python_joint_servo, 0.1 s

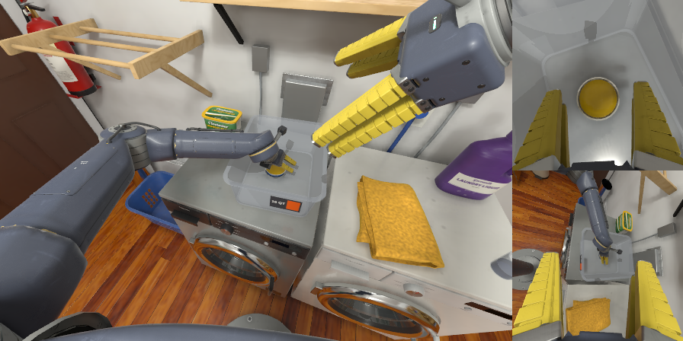R joints 96 32 -39 143 -124 122 -13, 373 -76 485, 45 52 -72, 89 -24 38, 110. L joints 73 21 -93 99 -163 77 45, 671 -18 65, 56 -23 -80, -39 -92 0, 105. Camera 99 8 634, 67 7 -74, 10 -100 0
right.servo_j([1.673, 0.565, -0.672, 2.492, -2.172, 2.137, -0.230])
right.gripper.move(0.110)
left.servo_j([1.281, 0.368, -1.623, 1.736, -2.838, 1.351, 0.777])
left.gripper.move(0.105)

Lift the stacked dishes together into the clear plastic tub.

left.servo_j([1.362, 0.398, -1.604, 1.837, -2.795, 1.444, 0.765])
